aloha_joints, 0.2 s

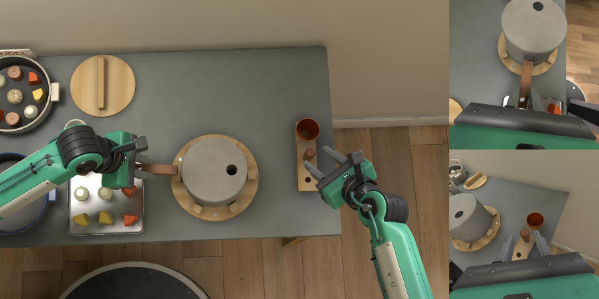R joints 11 62 -34 96 -83 35 -52, 568 -371 100, 50 57 -66, 75 -66 0, 42. L joints 21 18 -46 105 43 -80 151, 476 -19 86, 8 -49 -87, -99 -17 0, 19. Torso joints 778. Base. Camera 278 -223 1348, 21 4 -98, 20 -98 0
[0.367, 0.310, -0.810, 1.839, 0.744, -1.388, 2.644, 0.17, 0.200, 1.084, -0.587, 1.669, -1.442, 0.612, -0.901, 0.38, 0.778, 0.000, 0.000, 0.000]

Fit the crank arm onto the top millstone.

[0.376, 0.289, -0.822, 1.827, 0.728, -1.387, 2.661, 0.09, 0.201, 1.085, -0.588, 1.670, -1.443, 0.612, -0.899, 0.38, 0.777, 0.000, 0.000, 0.000]
